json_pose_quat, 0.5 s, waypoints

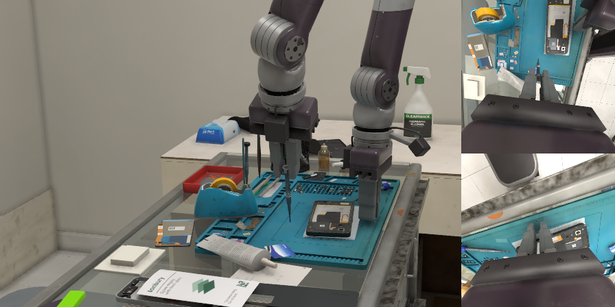R 328 130 23, 3 0 -100, 12 99 1, 12. L 433 289 143, 6 -34 -94, -100 2 -7, 14. Base. Camera 121 1414 486, 33 -91 -26, -94 -33 -3
{"right": {"position": [0.328, 0.130, 0.023], "rotation": [0.014, 0.062, 0.998, 0.002], "gripper": 0.012}, "left": {"position": [0.433, 0.289, 0.143], "rotation": [0.099, 0.685, -0.707, 0.146], "gripper": 0.014}, "base": [0.000, 0.000, 0.000]}

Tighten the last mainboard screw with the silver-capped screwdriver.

{"right": {"position": [0.328, 0.128, 0.014]}, "left": {"gripper": 0.000}}
